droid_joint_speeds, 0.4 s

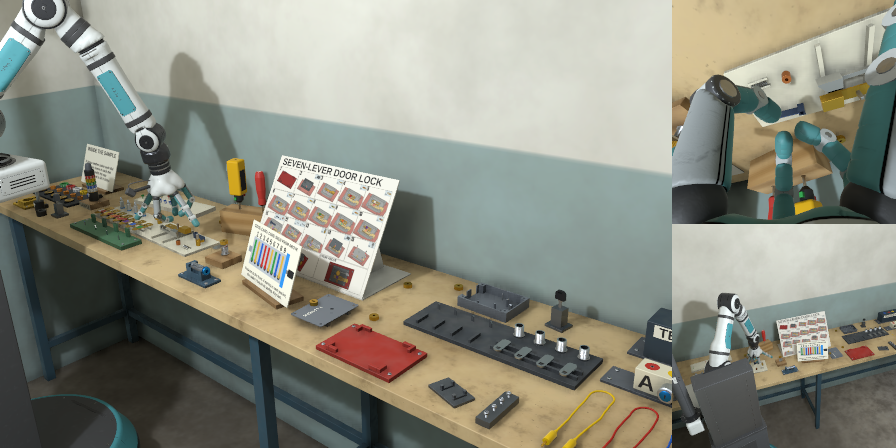R joints 44 32 123 18 17 -65, 411 -302 94, 17 -3 -99, 98 8 16, 20, tips 0 -18 132, 111 -36 131, 11 15 132, -11 15 133, -111 -36 131. Torso joints 748. Base. Camera -876 -1740 750, 77 53 -35, 55 -83 -5

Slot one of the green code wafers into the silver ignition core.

[-0.56, 0.00, -0.01, -0.43, 0.04, 1.05, 0.87, 0.000, 0.000, 0.000, 0.000, 0.000, 0.000, 0.000, 0.000, 0.000, 0.000, 0.000, 0.000, 0.000, 0.000, 0.000, 0.000, 0.000, 0.000, 0.000]
